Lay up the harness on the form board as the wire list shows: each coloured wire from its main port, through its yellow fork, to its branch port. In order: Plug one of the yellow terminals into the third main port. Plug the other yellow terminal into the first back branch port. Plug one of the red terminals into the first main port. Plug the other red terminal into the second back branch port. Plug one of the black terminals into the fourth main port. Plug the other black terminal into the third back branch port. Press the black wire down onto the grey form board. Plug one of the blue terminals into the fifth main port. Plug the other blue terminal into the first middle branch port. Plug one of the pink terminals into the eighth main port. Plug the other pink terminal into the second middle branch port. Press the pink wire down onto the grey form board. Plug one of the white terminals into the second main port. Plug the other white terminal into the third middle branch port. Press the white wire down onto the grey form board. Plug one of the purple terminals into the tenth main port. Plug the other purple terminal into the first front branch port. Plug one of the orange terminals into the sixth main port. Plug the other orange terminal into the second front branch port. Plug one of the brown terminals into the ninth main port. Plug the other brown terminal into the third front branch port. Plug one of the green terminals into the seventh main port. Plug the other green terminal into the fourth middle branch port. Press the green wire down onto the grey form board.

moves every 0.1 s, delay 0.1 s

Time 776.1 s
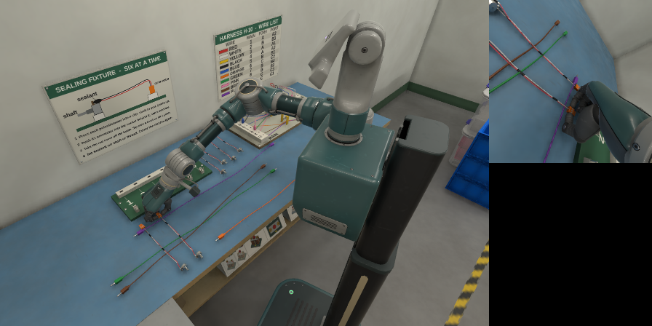C541 R428705416488598516427502432003t518534607i518560608m507544574r490541566l478539559e508622472

Rt500499499i500498499
Rt500502498i501495498m500500499r500500498l500501499
Rt500505497i501492497m500500497r500500497l501500497
Ri502492496l501501497
R502496500t501505498i502492497m500500497r500500497
R504488500500501500500m500500497r500500497l501501498
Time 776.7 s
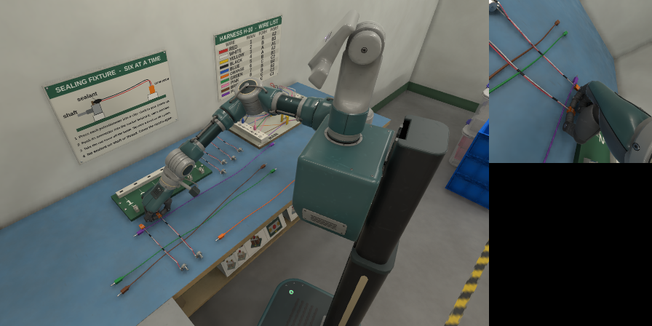C541 R428705416488598516427502432002t518535605i519559607m507544571r490541563l479539557e508622473

R511481505500506501500i501491496m500500497l500500498
R520479513500512501500t500504498m500500497r500500497l500500498
R527483518500517500500t500503499i500495498m500500497l500500498
R500500499500499500500t500504499m500500497r499500497l500501498
R488507490i500497500m500500497l500501498
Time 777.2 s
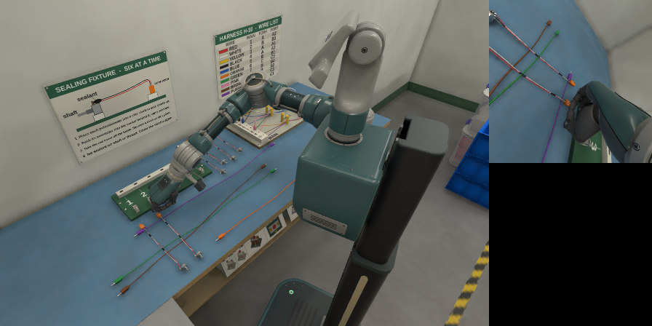C541 R436698422490598517416502445000t518540604i520552605m507544566r491540559l479540554e514619479

Rt500504499i501496499r500501498l500501498
Rt500505499m500501498
Rt500505498i501495498r500501499l500501499
Rt500505498
R498499498498499498500t500504498i500497498m500500501r500501500l500500501
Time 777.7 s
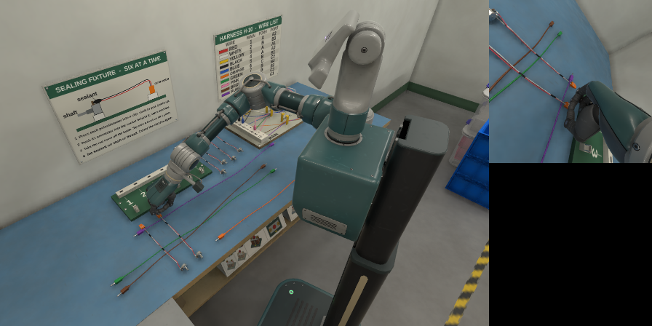C541 R432700419489598517422501438000t518540605i520551606m507545563r490541557l478542551e512619477

R496499497495498496500t500501499i499500500m500499506r500499502l500500503
R494499496493497494500t500494501i499509501m499501508r500499506l500499505
R494499496493497494500t500495502i499506502m499499509l501498506
R494499495493497494500t500493501i499508501l501498505
R494499495493497494500t500491501i499509501m500499504r500500502
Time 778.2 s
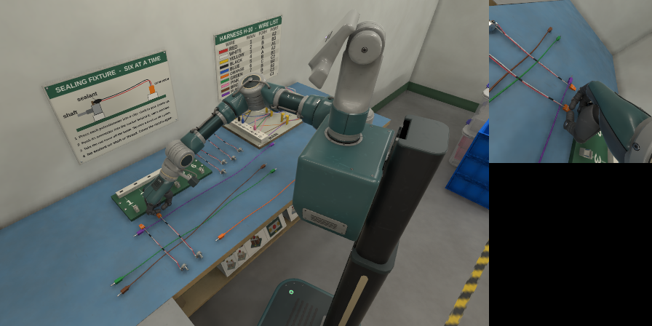C541 R430700418496600507424501434000t518536606i519558608m506544572r490541562l478540557e510621475

R496499496494497495500r500500502
Ri499505500r500500502l500500501
Rr500500502
Rr500500502
hold
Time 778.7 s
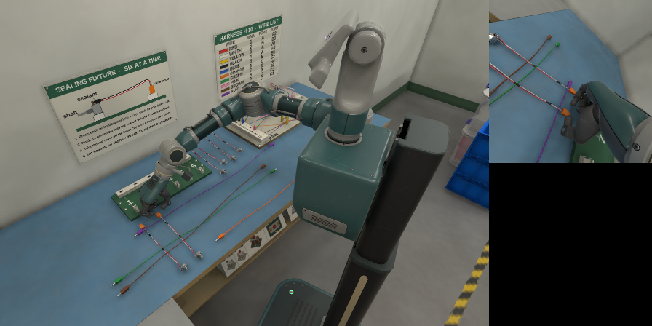C541 R429700416501600500427501432012t518528607i517566608m506543575r490540566l479539560e510625474

hold
hold
R500500498
R499500498
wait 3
R502507498
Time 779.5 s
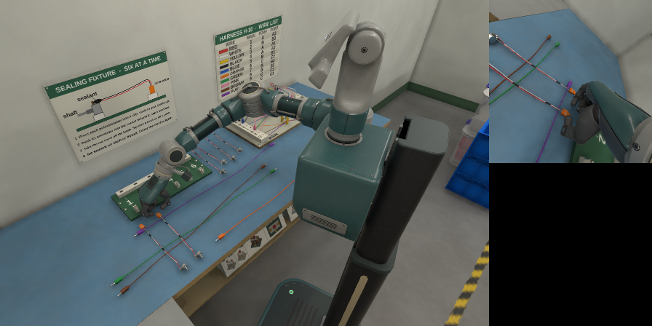C541 R428700416501600500427501432012t518528607i517566608m506543575r490540566l479539560e510625474

R503514498
R502517498
R501513498
R501507498
R501502499501500500500
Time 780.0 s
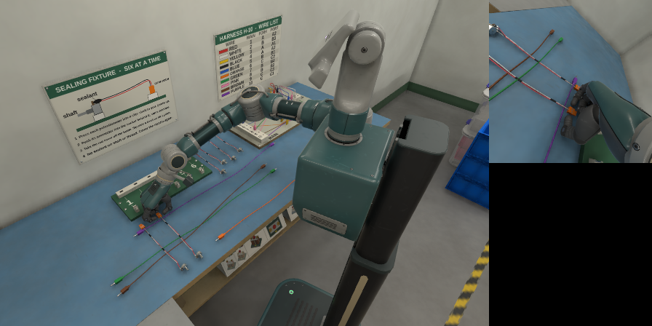C541 R429706416501600500427501432012t518528607i517566608m506543575r490540566l479539560e510629473

hold
Rt499500500
hold
Rt500505500i501495501
R501500499
R501500499500500499500
Rt500502500i500495500
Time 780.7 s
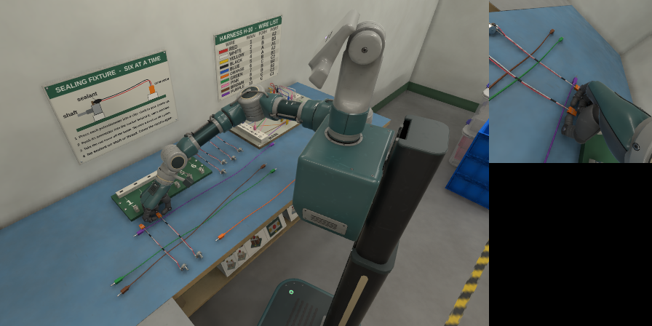C541 R429706416502600500427501432006t518532607i518563608m506543575r490540566l479539560e510629473

Ri500495500
Rt500501500i500495500
Rt500502500i500500499
Rt500503500
Rt500500499i500497499m500500499
Rt500502498i501494498m500500497r500500497l500500498
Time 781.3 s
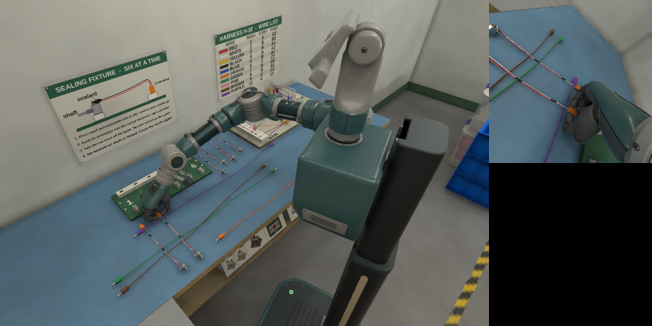C541 R429706416502600500427502432003t518535607i518561608m506543575r490540566l479539560e510629473

Rt500501498l501500497
Ri501495498m500500497r500500497
Rm500500497r500500497l501501497
Rm500500497r500500497
R501498499500499500500m500500497r500500497l500500498
